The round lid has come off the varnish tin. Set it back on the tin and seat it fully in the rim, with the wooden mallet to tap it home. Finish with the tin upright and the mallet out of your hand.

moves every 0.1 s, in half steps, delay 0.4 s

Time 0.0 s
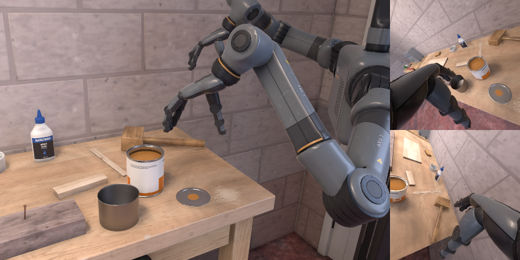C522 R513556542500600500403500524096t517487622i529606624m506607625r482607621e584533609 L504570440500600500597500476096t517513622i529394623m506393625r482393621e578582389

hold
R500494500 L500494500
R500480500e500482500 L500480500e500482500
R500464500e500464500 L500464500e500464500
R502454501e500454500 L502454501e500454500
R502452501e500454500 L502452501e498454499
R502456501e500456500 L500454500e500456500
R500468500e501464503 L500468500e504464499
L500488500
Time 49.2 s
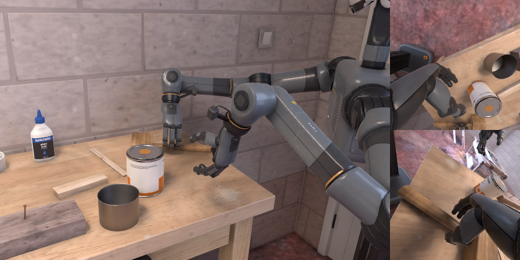C522 R487626541495599515511515402047t517515624i526579625m506578625r485579621e566579577 L506594453433539564472408527058t517490623i527416625m506416625r487460567e594589381

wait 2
Rt500505500i500495500m500495500r500495500
hold
Rt500505500i500495500m500494500r500495500
Rt500504500i500495500m500494500r500495500
Rt500504500i500495500m500494500r500495500
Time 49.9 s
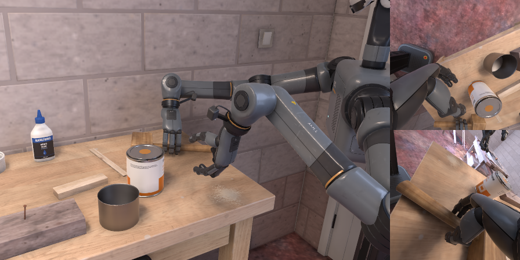C522 R487630541495599515511515402047t517515624i526579625m506578625r485579621e566581576 L506594453433539564472408527058t517490623i527416625m506416625r487460567e594589381

Rt500504500i500495500m500497500r500494500
Rt500504500i500501500m500501500r500494500
Rt500504500r500499500
Rt500504500
Rt500505500
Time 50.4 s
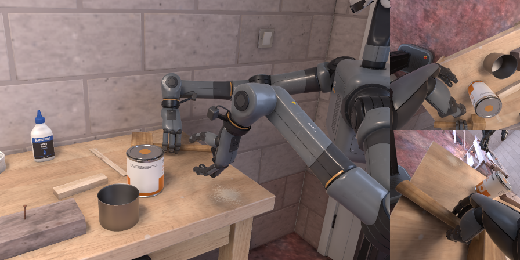C522 R487630541495599515511515402032t517522624i526571625m506570625r485571621e566581576 L506594453433539564472408527058t517490623i527416625m506416625r487460567e594589381

hold
Rt500501500i500499500m500498500r500499499
Rt501513496i499492498m500495498r500497499
Rt502525491i499485496m500491497r500496499
Rt504532486i499482495m500490496r500495499
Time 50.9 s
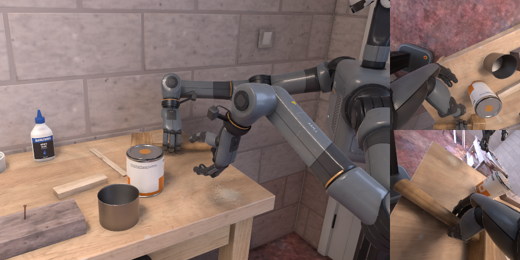C522 R487630541495599515511515402027t517528624i526572625m506571625r485569621e566581576 L506594453433539564472408527058t517490623i527416625m506416625r487460567e594589381

Rt503525489r500494498
Rt502515494i499487496m500495499r500496499
Rt500508498i499488496m500497500
Rt501509497i499487496m500497500
Rt501512495i499486496m500497500r500499500
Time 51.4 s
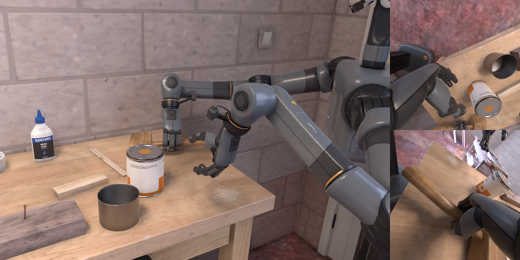C522 R486630541495599515511515402000t519549617i525560622m506561622r486565620e566581576 L506594453433539564472408527058t517490623i527416625m506416625r487460567e594589381

Rt502514494m500497500
Ri499486495r500499500
Rt502515493i499485494m500497499r500499500
R501498498506498500500t502516493m500497499r500499500
R501496498515498501500r500499500
R501494498523500502500
R501494498530500504500
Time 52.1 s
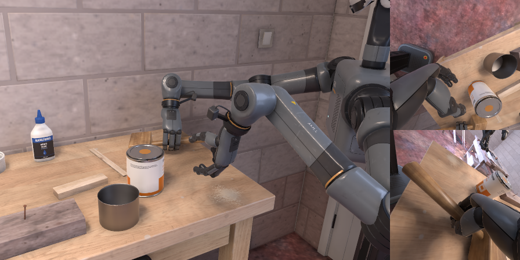C522 R486630541495599515511515402000t518547619i525559622m506555622r486561619e566581576 L506594453433539564472408527058t517490623i527416625m506416625r487460567e594589381

R503494499533500503500i499485495m500497499r500499500
R502494501533500503500
R500494500533500503500i499485494r500499500
R501494498528498504500t502516492i499485493m500496498r500499500
R503494499518498502500i499485493r500499500
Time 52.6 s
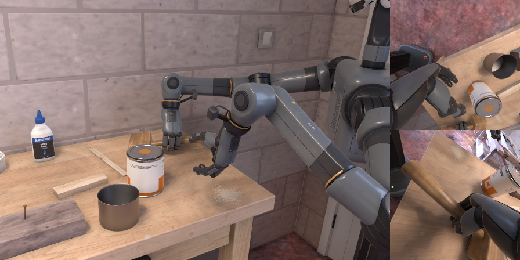C522 R486629542493594534510534407000t517549619i524557622m506555622r486560619e565578575 L506594453433539564472408527058t517490623i527416625m506416625r487460567e594589381

R500496500510500501500r500499500
R500498500r500499500
Rr500499500
Rt503515493i499485493r500499500
Rt503516493r500498500
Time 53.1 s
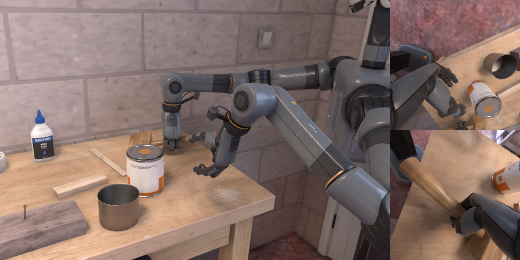C522 R486627543490583555510556418000t516549619i524556622m506554622r486558619e563574572 L506594453433539564472408527058t517490623i527416625m506416625r487460567e594589381

Rt504514494i500493497m500497499
Rt520520492i502516503m500507504r500504501
Rt536528483i505552498m500545508r498526505
Rt540536473i507571483m500578495r495553500
R502498501t524537465i506559475m500582476r493571481
Rt504534467r494557474
Rt490525477i502515488m500553472r497531478
R498532499t487515490i499494506m500542478r499511490
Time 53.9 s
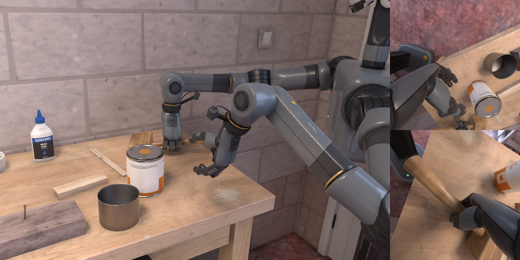C522 R486628543491582556510557418000t537560616i526579626m506568628r486567622e563574572 L506594453433539564472408527058t517490623i527416625m506416625r487460567e594589381

R498534495t487504503i495452522m500511496r501494505
R498534493t483493515i492411503m500460494r505447522
Rt474483520i493414465m500432460r509404499
Rt464480516i497451449m500439439r507411456
Rt473488507i499481462r503451443
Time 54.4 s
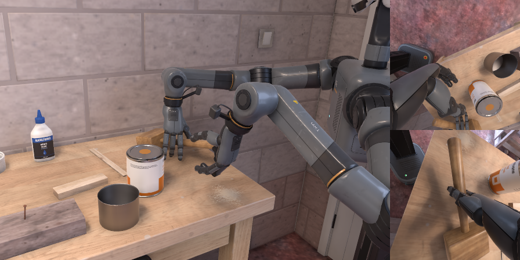C522 R486623544489584553508554416017t576592576i533641599m506610627r478642599e563573573 L507593453433539564472408527058t517490623i527416625m506416625r487460567e594589381

R505492504t483496501i500496481m500496472r500489464
Rt492497500i500500492m500500488r500499485
Ri500500494m500501494r500501493
Ri500500495m500501494r500500497
Rt498501498i500500495r500501496
